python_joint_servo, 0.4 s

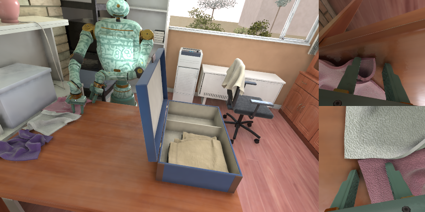R joints 62 6 -59 37 74 -95 -132, 586 -154 14, 1 -6 -100, 14 -99 6, 45. L joints 47 1 -79 81 49 -78 63, 421 -125 17, 31 -33 -89, 62 78 -7, 36. Torso joints 360. Base. Camera 1522 432 709, -85 -2 -52, -8 99 9
right.servo_j([1.087, 0.097, -1.028, 0.654, 1.296, -1.655, -2.306])
right.gripper.move(0.045)
left.servo_j([0.818, 0.010, -1.380, 1.407, 0.855, -1.370, 1.097])
left.gripper.move(0.036)
torso.move(0.360)
base.move(0.000, 0.000, 0.000)

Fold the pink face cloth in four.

right.servo_j([1.091, 0.093, -1.032, 0.631, 1.289, -1.649, -2.319])
right.gripper.move(0.034)
left.servo_j([0.814, 0.002, -1.379, 1.395, 0.857, -1.357, 1.093])
left.gripper.move(0.028)
